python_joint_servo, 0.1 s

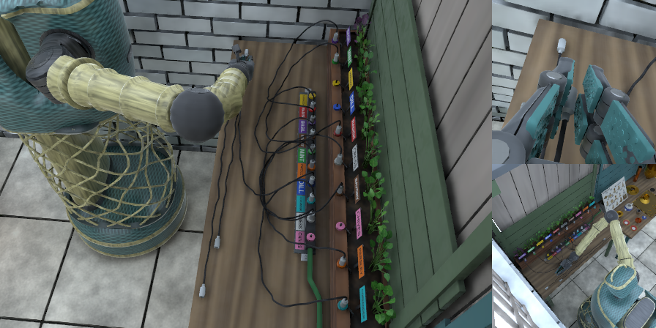R joints 113 32 48 127 135 -5 -43, 573 110 106, 9 85 -51, 99 -11 -1, 13. Torso joints 597. Base. Camera 648 -1118 1246, -3 57 -82, 100 6 0
arm.servo_j([1.974, 0.556, 0.831, 2.219, 2.351, -0.093, -0.749])
arm.gripper.move(0.013)
torso.move(0.597)
base.move(0.000, 0.000, 0.000)

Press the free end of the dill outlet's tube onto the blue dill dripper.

arm.servo_j([2.136, 0.465, 0.727, 2.251, 2.405, -0.151, -0.641])
arm.gripper.move(0.000)
